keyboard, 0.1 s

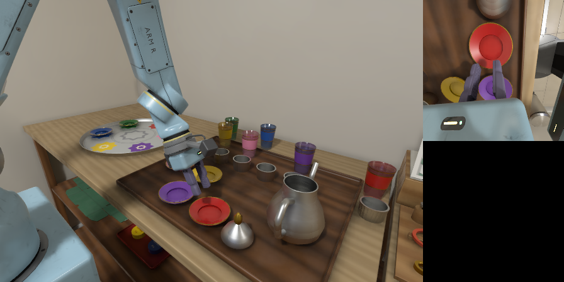R -31 277 398, 35 90 -24, -57 0 -82, 24. Base. Camera 346, 0 39 92, 100 0 0

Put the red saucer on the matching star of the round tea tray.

> d4 f5 s5 e1
